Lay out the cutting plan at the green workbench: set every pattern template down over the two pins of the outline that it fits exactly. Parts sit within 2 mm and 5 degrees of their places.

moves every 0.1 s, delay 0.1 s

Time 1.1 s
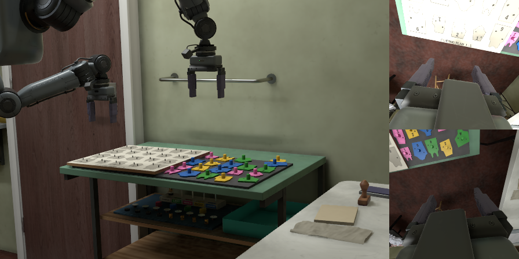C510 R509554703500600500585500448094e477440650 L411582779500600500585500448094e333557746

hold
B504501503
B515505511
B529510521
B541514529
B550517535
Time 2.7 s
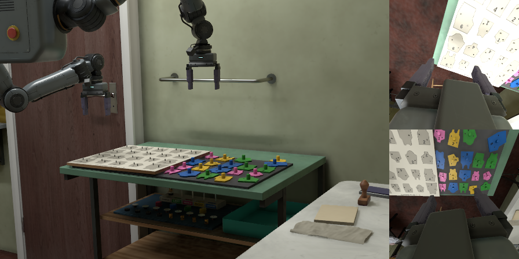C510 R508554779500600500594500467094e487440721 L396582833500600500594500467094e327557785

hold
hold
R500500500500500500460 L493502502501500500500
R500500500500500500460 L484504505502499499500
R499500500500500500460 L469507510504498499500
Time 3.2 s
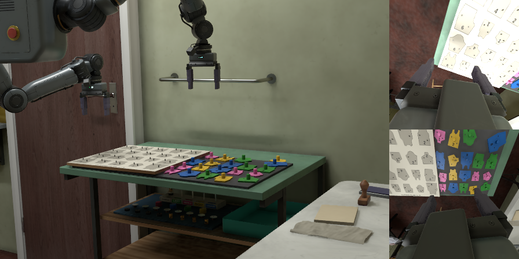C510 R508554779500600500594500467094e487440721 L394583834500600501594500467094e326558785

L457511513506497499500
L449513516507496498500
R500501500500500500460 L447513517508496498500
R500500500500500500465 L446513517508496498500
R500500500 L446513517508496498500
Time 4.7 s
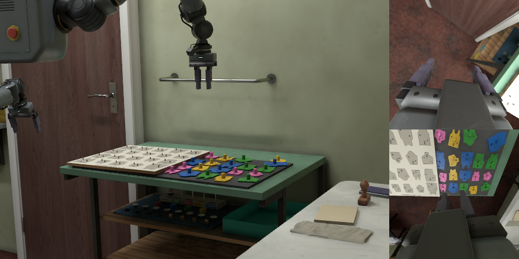C510 R508554779500600500594500467030e487440721 L314601857506591540599500486094e296567748

L493502502501499500500
hold
hold
hold
hold
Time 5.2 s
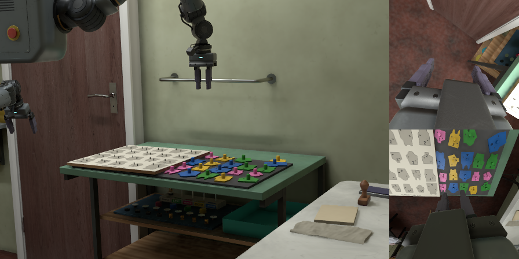C510 R508554779500600500594500467030e487440721 L311602858505591542599500487094e299567747

R501500500
R502501502501499500500
R504501504503498499500
R506502505505497499500
R508503506506496498500e506510487
R510503509507495497500e507513485
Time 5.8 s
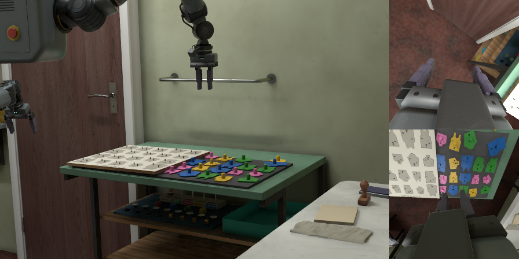C510 R509554781501600504595501469030e488441719 L311602858505591542599500487094e299567747

R512503511509495497500e507514484
R513504512510494496500e507516482
R514505513511494495500e508520480
R516505515512494494500e508524479
R518504517513493492500e507526479
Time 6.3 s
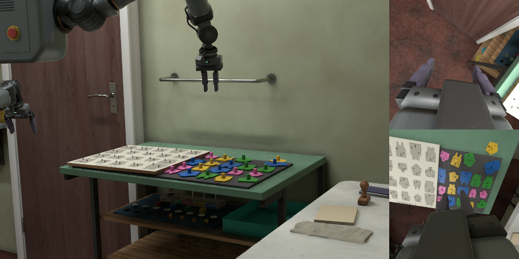C510 R516556787506597522598499479030e492450710 L311602858505591542599500487094e299567747

R518505517513493491500e507531479
R519505517512494490500e506533478
R519505518512495489500e505537481
R519506519512496488500e504542483
R519507519512497487500e502545484
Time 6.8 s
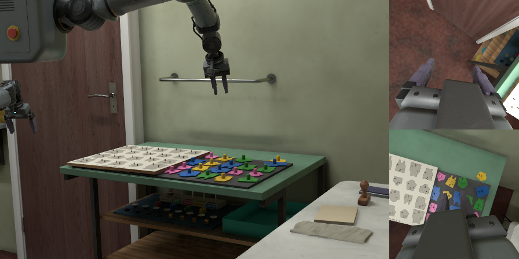C510 R526559797517588545598486490030e496467699 L311602858505591542599500487094e299567747

R517506520511498486500e500546487
R515508520509499486500e498548492
R513509520507500486500
R511511519505501487500
R507511520503502487500e490553504
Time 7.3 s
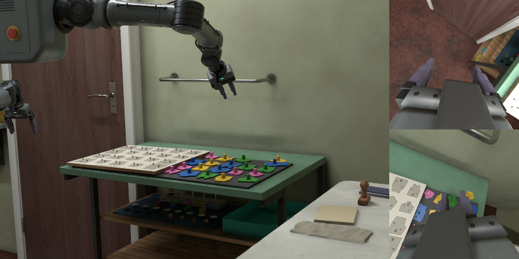C510 R535563807535571561593464489030e496493694 L311602858505591542599500487094e299567747

R503513520501503488500e487554509
R498515521500503489500e485551514
R494516521498504491500e483548518
R493516519497506494500e480547522
R494517515496509498500e477544525
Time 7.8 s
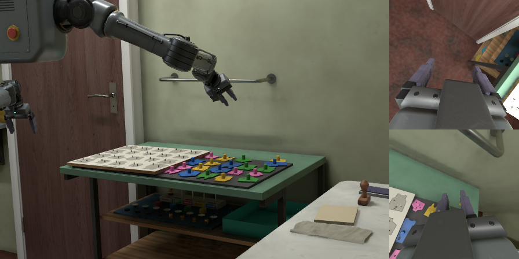C510 R535571818552561559582446484030e488521700 L311602858505591542599500487094e299567747

R496519508496513502500e475541526
R501518499497519505500e473538526
R512515482499527510500e472534524
R518515465500534515500e471530522
R513523454499536518500e469527521
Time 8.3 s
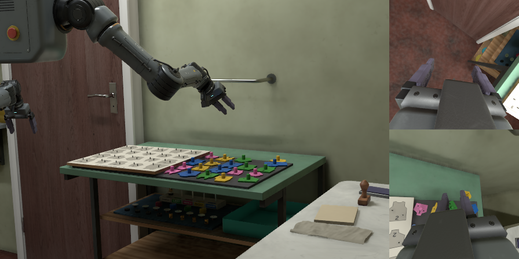C510 R536580819563568537578450462030e474543713 L311602858505591542599500487094e299567747

R502531456496532520500e470523524
R493532473493520520500e476515532
R490525497491506518500e485506537
R489517512492496515500e491499538
R486513518493492514500e493496536
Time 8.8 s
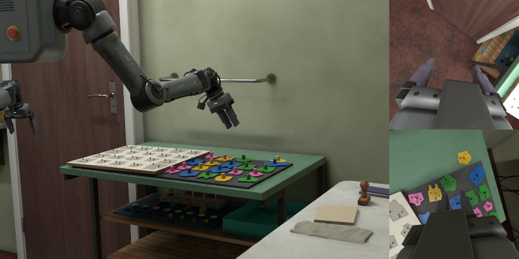C510 R536595804544590504568470434030e460553729 L311602858505591542599500487094e299567747

R482512519495490513500e493494533
R479510521496490513500e493493530
R478508521497490512500e494493528
R478506520498490511500e494493525
R478505518499491510500
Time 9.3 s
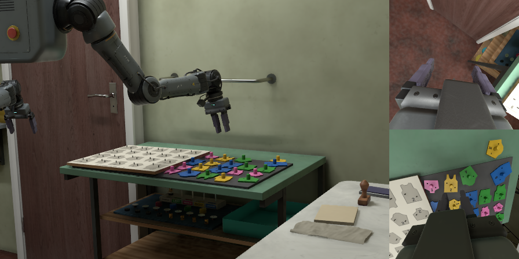C510 R526601814519598500585483450030e455550746 L311602858505591542599500487094e299567747

R480503517499492509500
R482502514499492508500
R486500512500494506500
R489500509500495505500
R492501506500497503500
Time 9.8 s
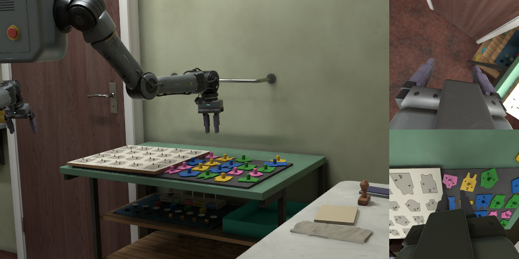C510 R515603823503600500593497464030e453547755 L311602858505591542599500487094e299567747

R496500503
R499500501500500501500
hold
hold
hold
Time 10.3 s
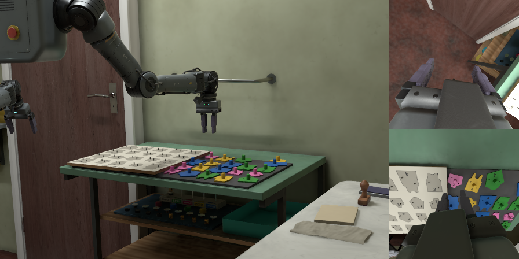C510 R513603824500600500594500466030e452546757 L311602858505591542599500487094e299567747

hold
hold
R500500499
hold
R500500499
hold
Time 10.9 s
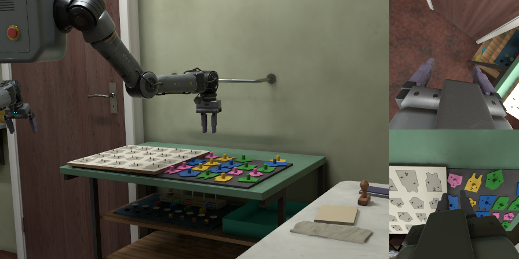C510 R513603824500600500594500466030e452546757 L311602858505591542599500487094e299567747

hold
R504521501
R507542502
R505550501
R503546501501500499470
R501533500
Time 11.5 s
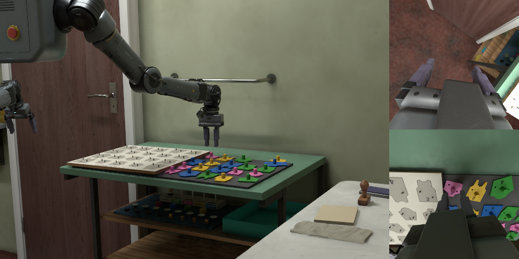C510 R515620824499600500594500466030e455542760 L311602858505591542599500487094e299567747

R500517500
R500507500500500500500
hold
hold
hold
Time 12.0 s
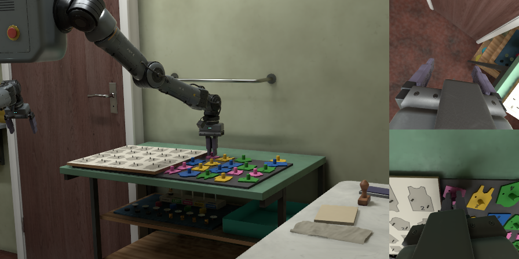C510 R515627824500600500594500466013e458538762 L311602858505591542599500487094e299567747

hold
hold
R501496499
R503491498
R501487499
R496483501500499500500
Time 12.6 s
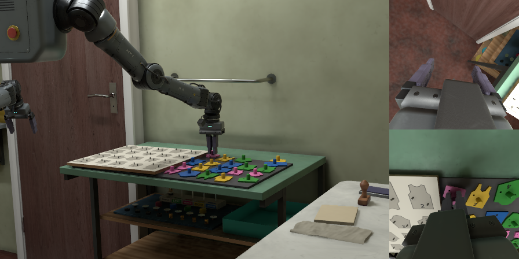C510 R516624824500600500594500466012e458539761 L311602858505591542599500487094e299567747

R482479504500498500500
R467476507500496500500
R453484509500495500500
R446493511499495500500
R443499511499495501500
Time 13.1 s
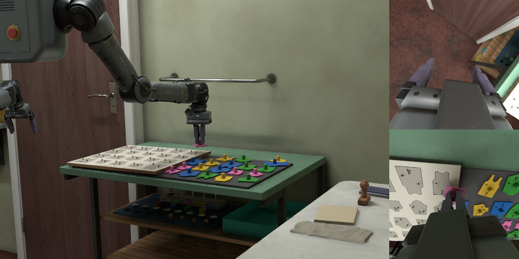C510 R500614827501600500596499472012e447550755 L311602858505591542599500487094e299567747

R443500512500495501500
R444501511500495500500
R444501511500494500500
R443501511500494501500
R445502512500495501500
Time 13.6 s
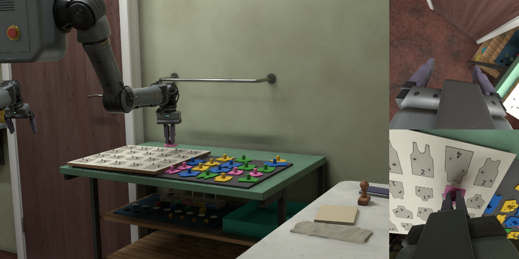C510 R469614832501600500598499482012e432558750 L311602858505591542599500487094e299567747

R453507510500496500500
R464511508500496500500
R478513504
R491511502
R498506500
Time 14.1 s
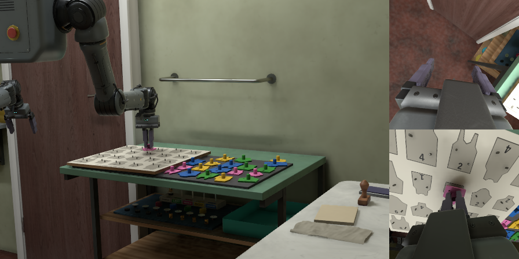C510 R449619836500600500599500488012e424560749 L311602858505591542599500487094e299567747

R500502500
hold
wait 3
R500499501
R501499501
hold
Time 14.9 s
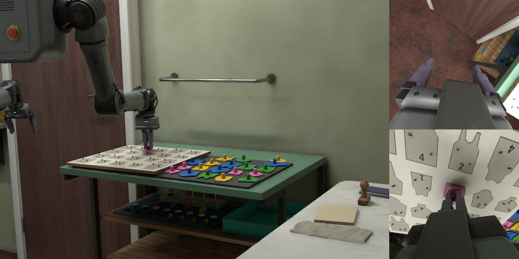C510 R448620836500600500599500488012e424560749 L311602858505591542599500487094e299567747

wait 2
R500501500500499500500
R500502500500498500500
R500504500
R500506500
R500506500
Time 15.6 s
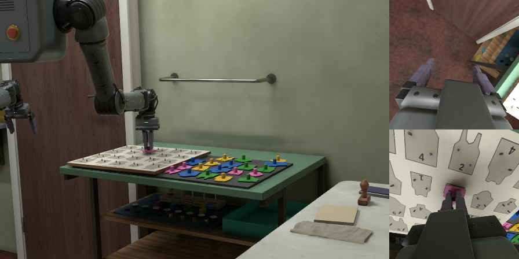C510 R449621836500600500600500490012e424560749 L311602858505591542599500487094e299567747

R500506500
hold
hold
R500500500500500500518
hold
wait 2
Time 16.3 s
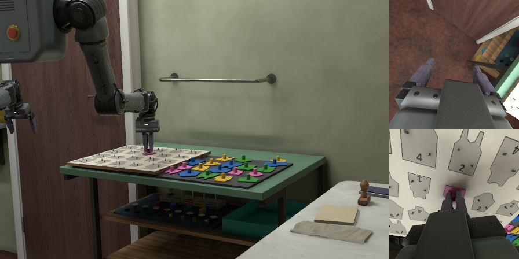C510 R449623836500600500600500490012e424560749 L311602858505591542599500487094e299567747

hold
hold
R500499499
R503493498
R508486495500502500500
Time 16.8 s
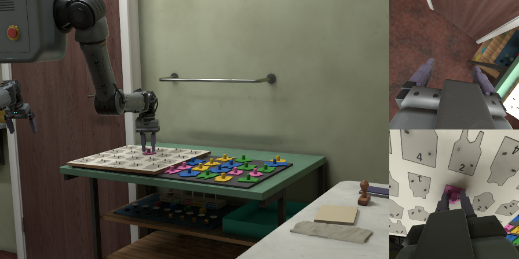C510 R449623836500600500600500490030e424560749 L311602858505591542599500487094e299567747

R522484485500507500500
R537487474500512500500
R547493466500515500500
R550497464500516500500
R551500464500516500500
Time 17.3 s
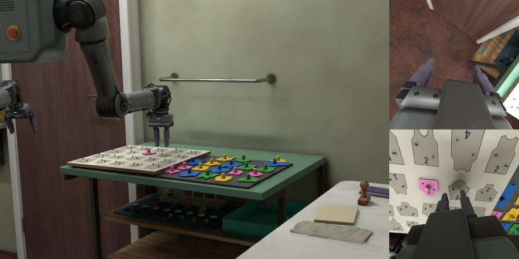C510 R466616824500600500596500471030e427562743 L311602858505591542599500487094e299567747

R552500464500516500500
R552500464500516500500
R552500464500516500500
R551500465500516499500
R549501466499516499500
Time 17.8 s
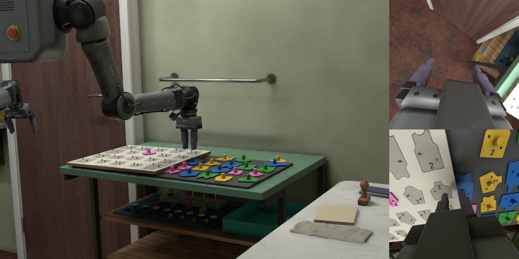C510 R495616805500600501583501444030e433562738 L311602858505591542599500487094e299567747

R543506469499514500500
R535510475500511500500
R521511485500507499500
R509511494500503500500
R502508498500501500500 L499500501
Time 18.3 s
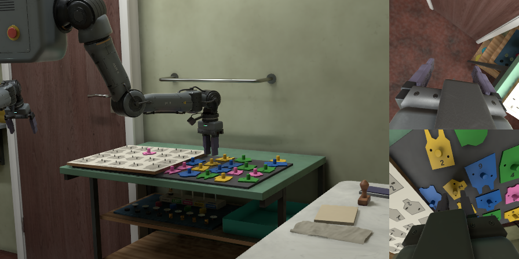C510 R514620792500600500570500428030e442560737 L311602858505591542599500487094e299567747

hold
R500500500
hold
R500501501
R499508500
R499514500500500500470
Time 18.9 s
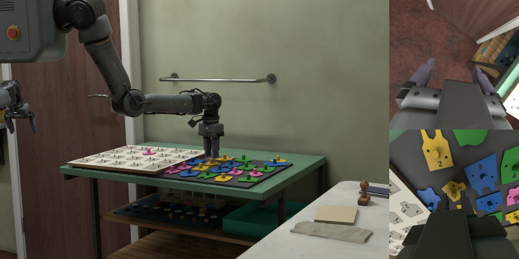C510 R514622792500600500569500428030e442560738 L311602858505591542599500487094e299567747

R499513500
R500507500
hold
hold
hold
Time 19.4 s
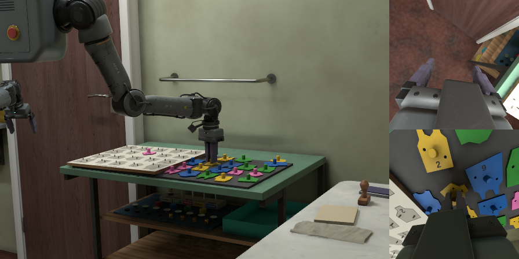C510 R514627792500600500569500428013e442559738 L311602858505591542599500487094e299567747

hold
hold
R500495500
R498488501500499500500
R493479504500490500500
R487474509500479500500
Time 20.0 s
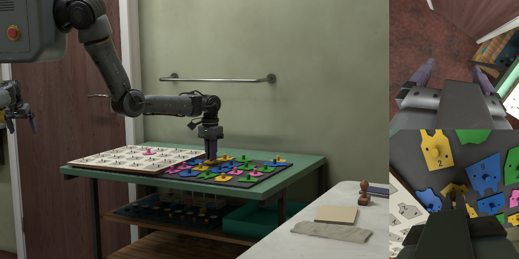C510 R513623793500600500571500430012e442560738 L311602858505591542599500487094e299567747

R479477514500469500500
R472484519500462500500
R467492522499458500500
R466498523499457500500
R467502523500458501500
